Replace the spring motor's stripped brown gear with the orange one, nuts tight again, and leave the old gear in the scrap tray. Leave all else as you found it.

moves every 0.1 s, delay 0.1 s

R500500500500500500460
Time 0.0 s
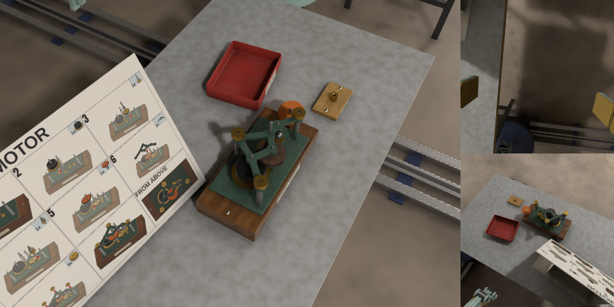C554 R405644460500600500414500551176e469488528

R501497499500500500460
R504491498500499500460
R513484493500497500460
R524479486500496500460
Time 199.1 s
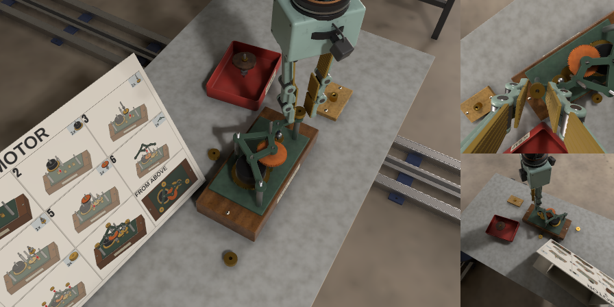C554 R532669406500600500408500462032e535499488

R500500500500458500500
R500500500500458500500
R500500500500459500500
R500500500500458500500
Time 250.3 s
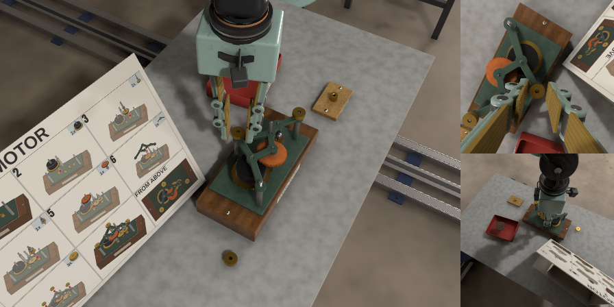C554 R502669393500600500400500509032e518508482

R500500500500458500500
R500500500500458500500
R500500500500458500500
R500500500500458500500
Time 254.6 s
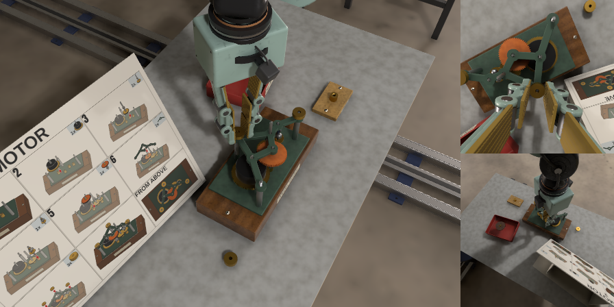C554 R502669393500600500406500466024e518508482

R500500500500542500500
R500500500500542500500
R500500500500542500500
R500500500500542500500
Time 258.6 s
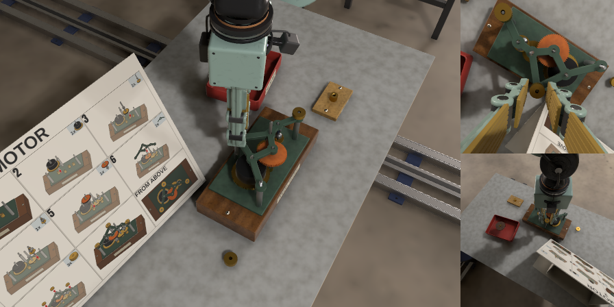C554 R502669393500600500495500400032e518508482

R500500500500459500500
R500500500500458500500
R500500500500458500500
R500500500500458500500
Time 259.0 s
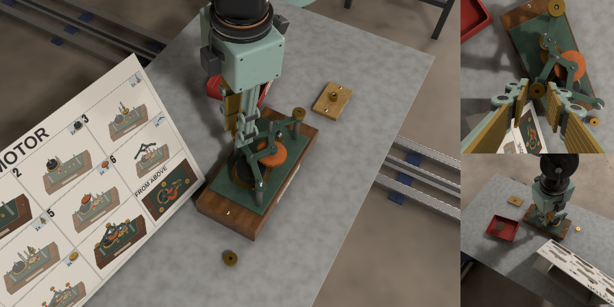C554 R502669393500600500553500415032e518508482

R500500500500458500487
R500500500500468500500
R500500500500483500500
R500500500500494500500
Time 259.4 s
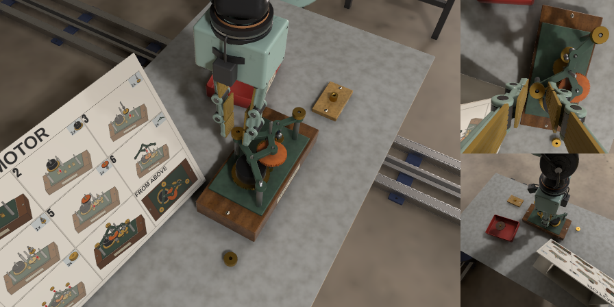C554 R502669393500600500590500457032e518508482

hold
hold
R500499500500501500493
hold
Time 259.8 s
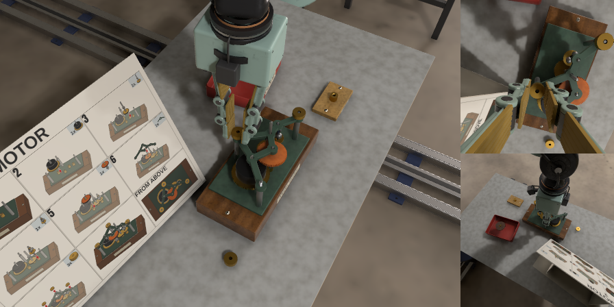C554 R502669393500600500593500462024e518508482

R500499500500500500504
hold
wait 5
R500499500500517500500
R500499500500534500500
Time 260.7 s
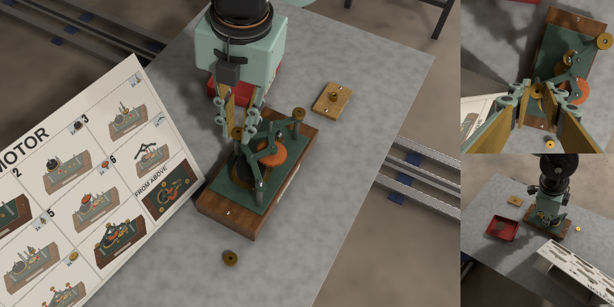C554 R502669393500600500592500462024e518508482

R500499500500542500500
R500499500500542500500
R500499500500543500500
R500499500500543500500
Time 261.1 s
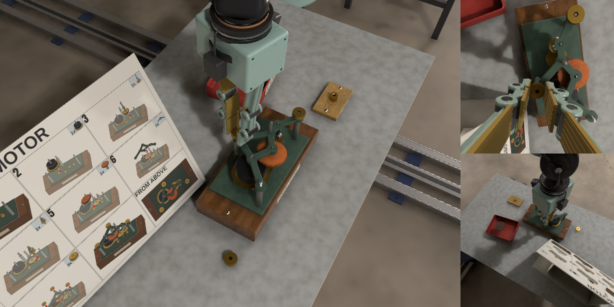C554 R502669393500600500559500419024e518508482

R500499500500542500500
R500499500500542500500
R500499500500542500500
R500499500500542500500
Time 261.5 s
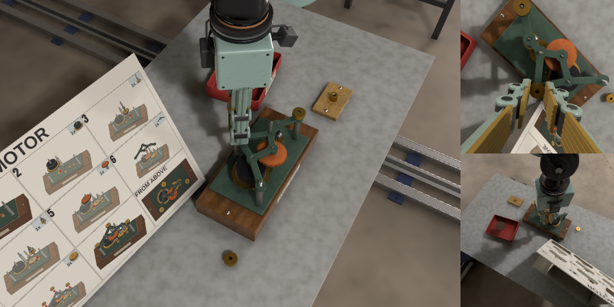C554 R502669393500600500501500400024e518508482

R500499500500542500500
R500499500500542500500
R500499500500542500500
R500499500500543500500
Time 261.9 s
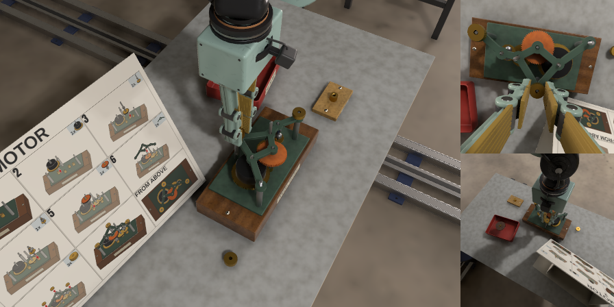C554 R502669393500600500443500418024e518508482

R500499500500542500500
R500499500500542500500
R500499500500542500500
R500499500500542500500
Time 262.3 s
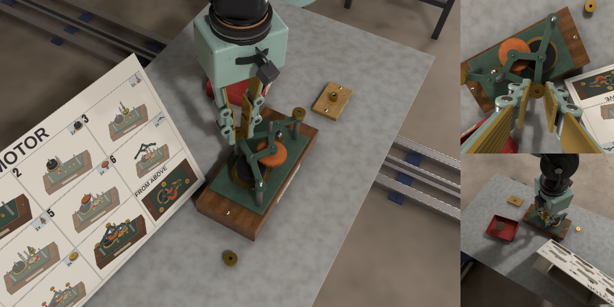C554 R502669393500600500406500466024e518508482

R500499500500542500500
R500499500500542500500
R500499500500543500500
R500499500500542500500
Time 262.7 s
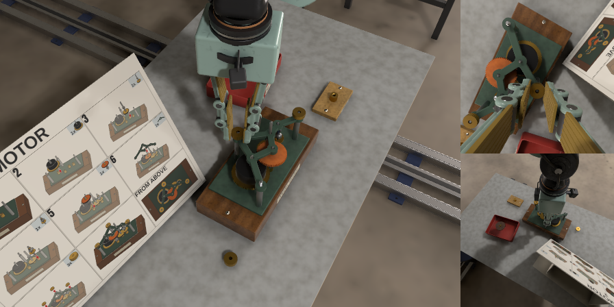C554 R502669393500600500404500526024e518508482

R500499500500542500500
R500499500500542500500
R500499500500543500500
R500499500500542500500
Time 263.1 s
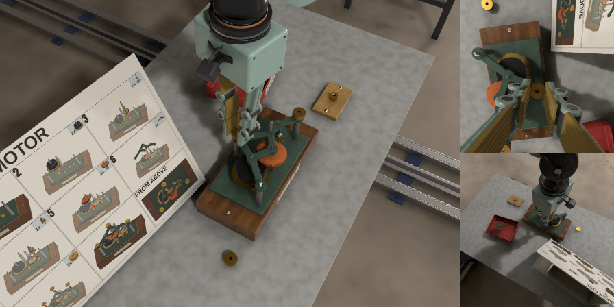C554 R502669393500600500437500577024e518508482

R500499500500542500500
R500499500500542500500
R500499500501542500500
R500499500501536500510
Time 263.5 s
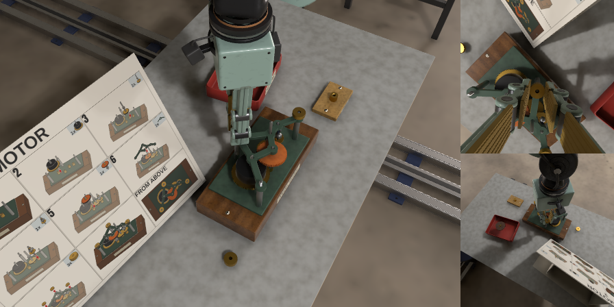C554 R502669393500600500493500600024e518508482

R500499500500520500508
hold
R500499500500500500500
R500500500500493500500
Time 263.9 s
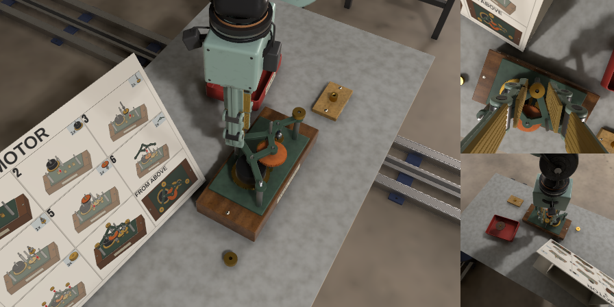C554 R502669393500600500527500596032e518508482

R500500500500478500500
R500500500500464500500
R500500500500458500500
R500500500500458500500
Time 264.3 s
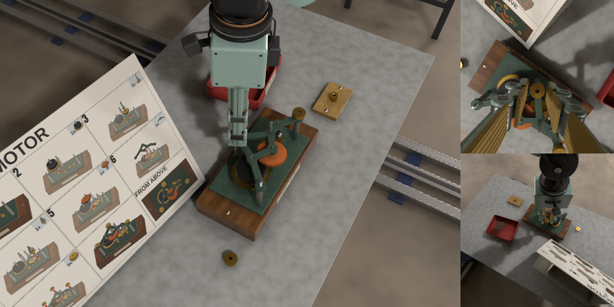C554 R502669393500600500499500600032e518508482

R500500500500458500500
R500500500500458500500
R500500500500458500500
R500500500500458500500
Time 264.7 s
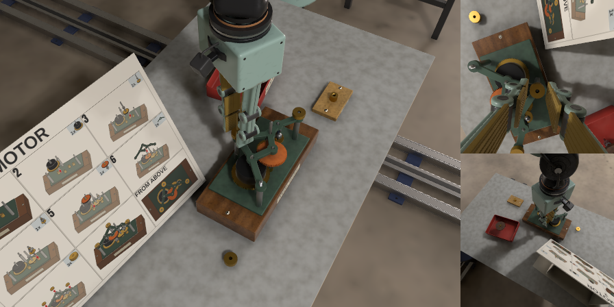C554 R502669393500600500441500581032e518508482

R500500500500458500500
R500500500500459500500
R500500500500459500500
R500500500500458500500
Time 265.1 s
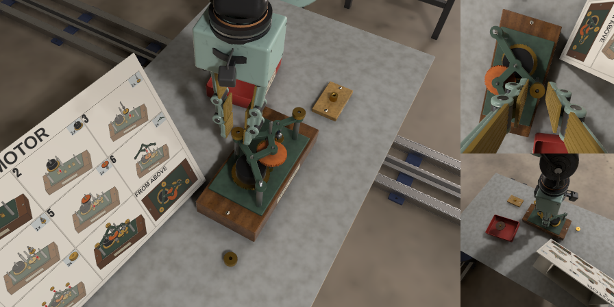C554 R502669393500600500405500532032e518508482

R500500501500458500500
R500500500500458500500
R500500500500458500500
R500500500500458500500
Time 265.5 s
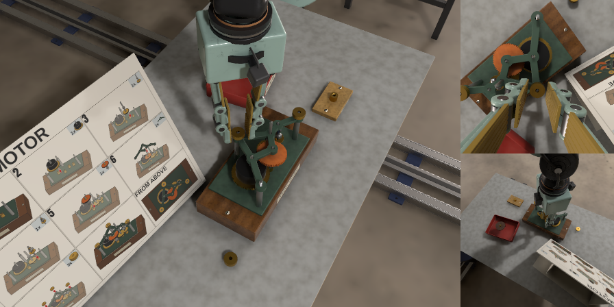C554 R502669393500600500404500471032e518508482

R500500500500458500500
R500500500500458500500
R500500500500459500500
R500500501500459500500
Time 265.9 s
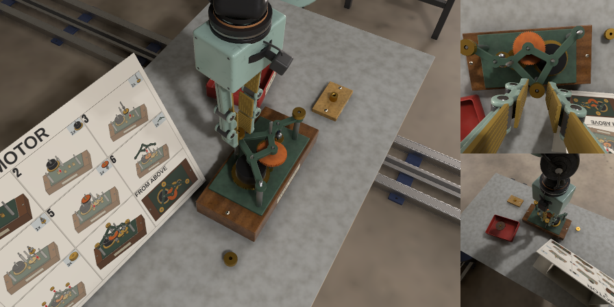C554 R502669393500600500438500421032e518508482

R500500500500458500500
R500500500500458500500
R500500500500458500500
R500500500500458500500
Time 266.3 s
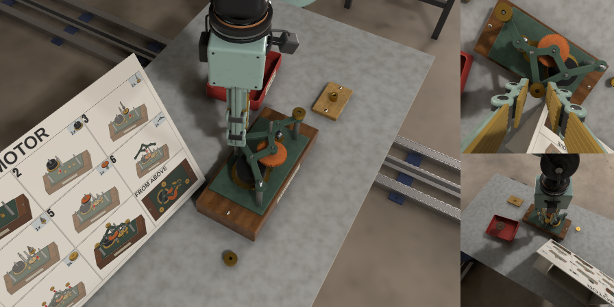C554 R502669393500600500495500400032e518508482

R500500500500458500500
R500500500500459500500
R500500500500459500500
R500500500500458500500
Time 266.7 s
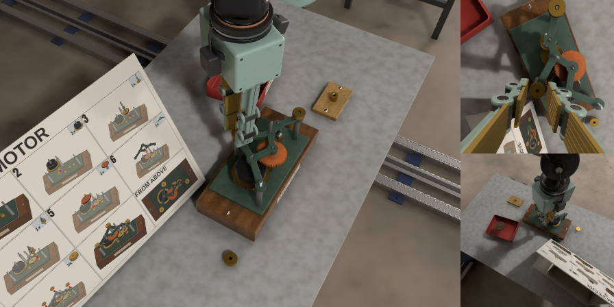C554 R502669393500600500553500415032e518508482

R500500500500458500487
R500500500500468499500
R500500500500483499500
R500500500500494500500
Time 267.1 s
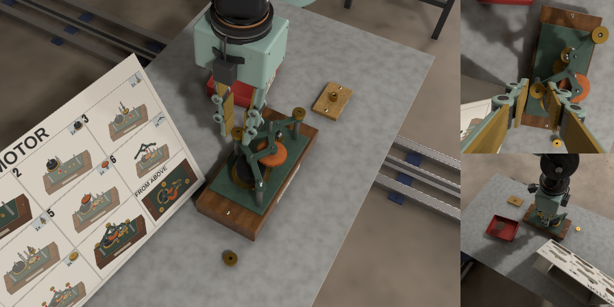C554 R502669393500600500590500457027e518508482

hold
hold
R500500500500500500493
R500500500500500500504
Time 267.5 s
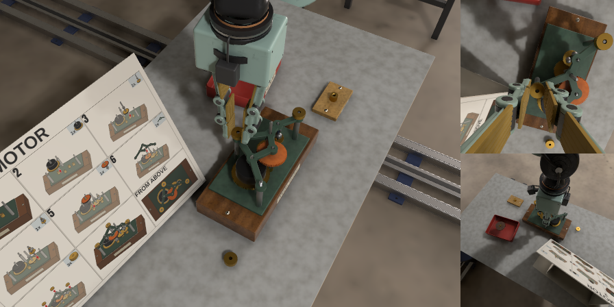C554 R502669393500600500592500462023e518508482

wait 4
R500501500
hold
hold
R500501500500517500500
R500501500500535500500
R500501500500543500500
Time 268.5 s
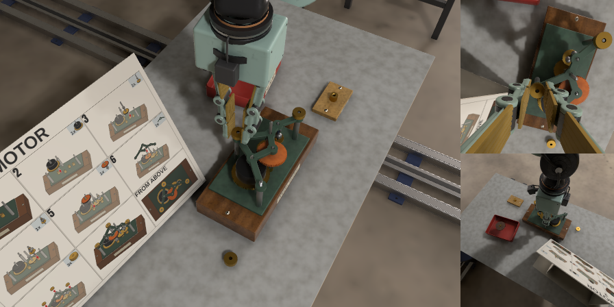C554 R502669393500600500589500454023e518508482

R500501500500542500500
R500501500500542500500
R500501500500542500500
R500501500500543500500
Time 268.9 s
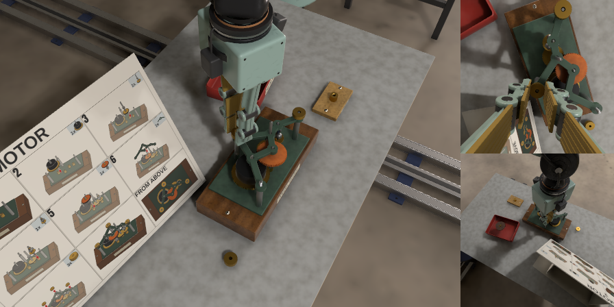C554 R502669393500600500546500411023e518508482

R500501500500542500500
R500501500500542500500
R500501500500542500500
R500501500500543500500
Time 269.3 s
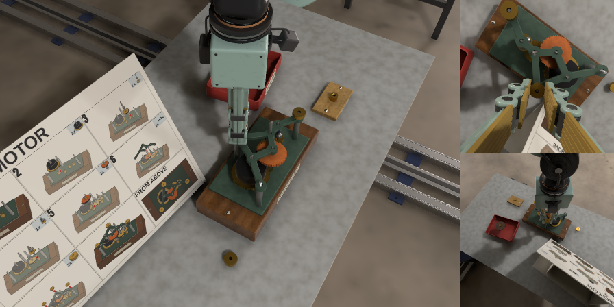C554 R502669393500600500486500401023e518508482

R500501500500542500500
R500501500500542500500
R500501500500542500500
R500501500500542500500
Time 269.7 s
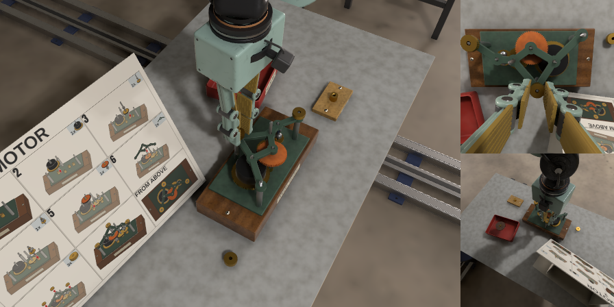C554 R502669393500600500431500428023e518508482

R500501500500542500500
R500501500500542500500
R500501500500542500500
R500501500500542500500
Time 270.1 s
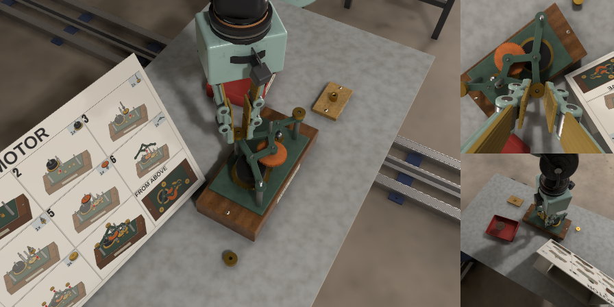C554 R502669393500600500402500481023e518508482

R500501500500542500500
R500501500500542500500
R500501500500542500500
R500501500500542500500
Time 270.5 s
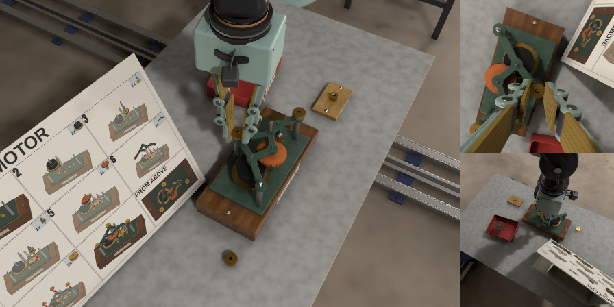C554 R502669393500600500409500541023e518508482

R500501500500542500500
R500501500500542500500
R500501500500542500500
R500501500500543500500
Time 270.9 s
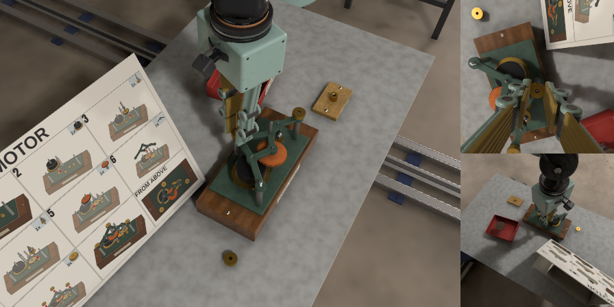C554 R502669393500600500449500586023e518508482

R500501500500542500500
R500501500500542500500
R500501500500536500510
R500501500500520500508
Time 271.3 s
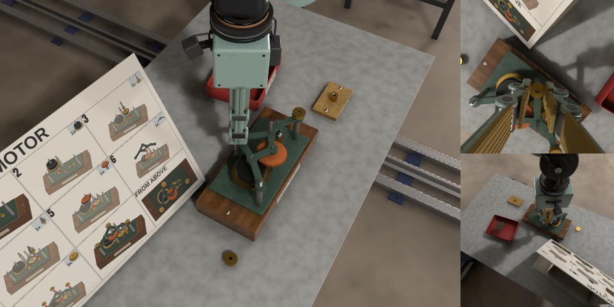C554 R502669393500600500509500600023e518508482

R500501500500506500500
hold
R500500500500493500500
R500500500500477500500
